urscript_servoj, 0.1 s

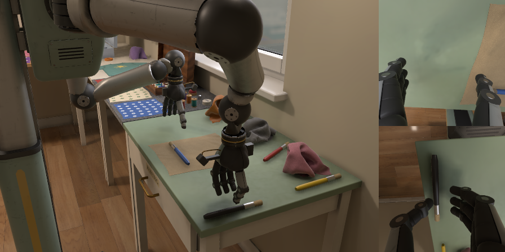R joints 87 67 -120 119 -60 -16 46, 377 -343 813, 1 1 -100, -2 100 1, 31, tips 0 -25 145, 23 24 147, 0 23 147, -23 24 146. L joints 1 5 -12 113 13 -114 90, 443 196 819, 0 0 -100, 0 -100 0, 126, tips 0 76 145, 23 -74 147, 0 -74 147, -23 -74 147. Torso joints 771. Base. Camera -33 -996 1327, 38 84 -39, 91 -41 -1
servoj([1.5145, 1.1720, -2.0922, 2.0700, -1.0531, -0.2863, 0.8065]) # right
rq_move(192) # right
set_thumb([0.000, -0.025, 0.145]) # right
set_index([0.023, 0.024, 0.147]) # right
set_middle([0.000, 0.023, 0.147]) # right
set_ring([-0.023, 0.024, 0.146]) # right
servoj([0.0147, 0.0877, -0.2060, 1.9770, 0.2248, -1.9824, 1.5695]) # left
rq_move(0) # left
set_thumb([0.000, 0.076, 0.145]) # left
set_index([0.023, -0.074, 0.147]) # left
set_middle([0.000, -0.074, 0.147]) # left
set_ring([-0.023, -0.074, 0.147]) # left
set_torso([0.771])
set_base([0.000, 0.000, 0.0000])

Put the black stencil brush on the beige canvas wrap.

servoj([1.4835, 1.1932, -2.0940, 2.0265, -1.0170, -0.2855, 0.8042]) # right
set_index([0.023, 0.024, 0.146]) # right
set_middle([0.000, 0.024, 0.146]) # right
set_ring([-0.023, 0.023, 0.146]) # right
servoj([0.0155, 0.0878, -0.2056, 1.9756, 0.2247, -1.9820, 1.5691]) # left
set_base([0.000, 0.000, 0.0002])
